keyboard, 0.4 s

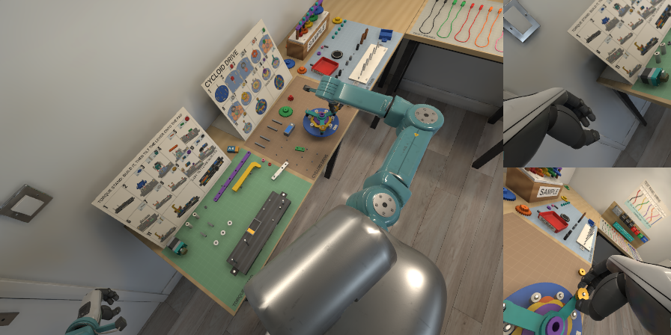R 232 826 696, 0 100 0, 73 -1 69, 15, tips 13 29 123, 25 59 125, 6 59 125. L -496 773 2, 0 100 -1, 63 -1 -78, 16, tips 15 -31 125, 24 -63 126, 7 -63 126. Base. Camera 916, -11 87 47, 99 13 0

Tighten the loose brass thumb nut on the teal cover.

R> z4 thumb -14 -33 12 index 5 19 7 middle 1 16 7
